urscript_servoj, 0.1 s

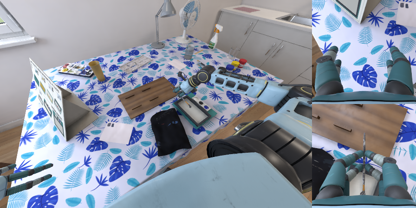R joints -6 83 -6 111 84 -50 80, 484 -363 81, 46 26 -85, 50 -87 0, 0, tips 19 -7 130, 19 9 130, -19 8 130, -19 -8 131. L joints -2 146 -43 140 47 9 148, 351 361 122, 46 -21 -87, -42 -91 0, 112, tips 19 66 131, 19 -66 131, -19 -66 131, -19 66 131. Torso joints 622. Base. Head -26 52. Camera 119 -33 565, 55 -27 -79, -44 -90 0
servoj([-0.1092, 1.4442, -0.1051, 1.9446, 1.4607, -0.8683, 1.3983]) # right
rq_move(255) # right
set_thumb([0.019, -0.007, 0.130]) # right
set_index([0.019, 0.009, 0.130]) # right
set_middle([-0.019, 0.008, 0.130]) # right
set_ring([-0.019, -0.008, 0.131]) # right
servoj([-0.0318, 2.5568, -0.7445, 2.4448, 0.8235, 0.1539, 2.5914]) # left
rq_move(0) # left
set_thumb([0.019, 0.066, 0.131]) # left
set_index([0.019, -0.066, 0.131]) # left
set_middle([-0.019, -0.066, 0.131]) # left
set_ring([-0.019, 0.066, 0.131]) # left
set_torso([0.622])
set_base([0.000, 0.000, 0.0000])
set_head([-0.4538, 0.9090])

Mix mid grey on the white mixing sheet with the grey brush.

servoj([-0.1120, 1.4911, -0.1322, 1.9734, 1.4676, -0.8245, 1.4356]) # right
set_thumb([0.019, 0.002, 0.126]) # right
set_index([0.019, -0.009, 0.121]) # right
set_middle([-0.019, -0.010, 0.121]) # right
set_ring([-0.019, 0.010, 0.122]) # right
servoj([-0.0308, 2.5596, -0.7453, 2.4455, 0.8236, 0.1566, 2.5921]) # left
set_base([0.000, 0.000, -0.0001])
